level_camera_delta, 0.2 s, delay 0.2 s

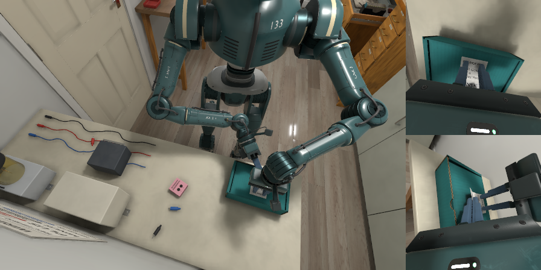R 219 673 238, 39 42 -82, -15 -85 -51, 0. L 205 677 175, -2 100 -6, -95 0 31, 24. Base. Camera 764, 0 86 52, 100 0 0

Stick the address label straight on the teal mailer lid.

R500504501500500500508 L500510500500500500500
